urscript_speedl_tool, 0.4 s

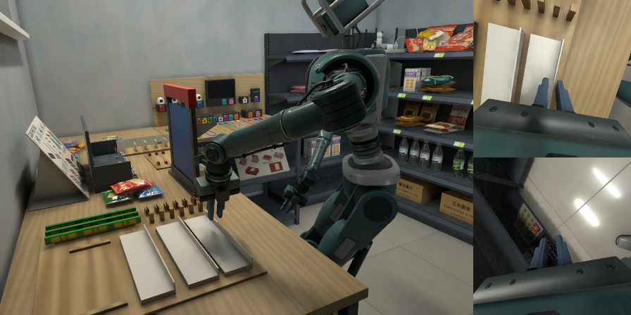R 210 717 1504, -47 84 27, 86 50 -5, 17. L -74 409 845, -13 95 27, 90 -1 44, 15. Base. Camera 1274, -1 28 96, 100 4 0

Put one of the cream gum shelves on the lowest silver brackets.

speedl(in_tool([0.000, 0.000, 0.000, 0.00, 0.00, 0.00]), a=5) # right
rq_move(215) # right
speedl(in_tool([-0.013, 0.013, 0.064, 0.02, 0.03, -0.02]), a=5) # left
rq_move(220) # left
set_base([0.000, 0.000, 0.000])
